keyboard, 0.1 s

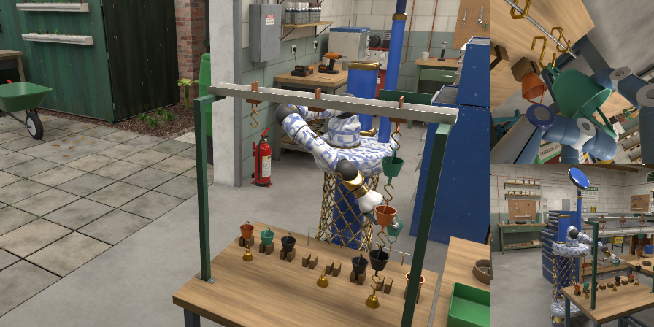R 509 730 1252, 61 73 -30, 76 -65 -2, 48, tips 0 28 102, 32 14 149, -31 13 149. Base. Camera 910, 0 37 93, 100 0 0

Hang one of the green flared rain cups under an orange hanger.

> a7 r15 s3 e2 l1 x15
